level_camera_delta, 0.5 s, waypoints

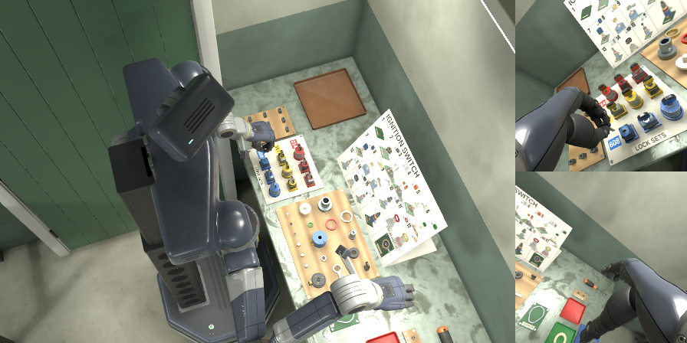R 270 1393 338, 0 100 0, 96 0 29, 96, tips 15 -12 123, 21 106 124, 4 106 125, -13 107 122, -28 104 102. L -13 1720 922, 4 100 1, -95 4 -32, 1, tips 15 -38 124, 23 -55 125, 6 -54 125, -10 -42 56, -22 -42 51. Base. Camera 1838, -2 90 44, 100 2 0

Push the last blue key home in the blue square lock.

R501500500 L499506497499501500499t501489496i500506497m500505497r500500501l500500500 B500500500
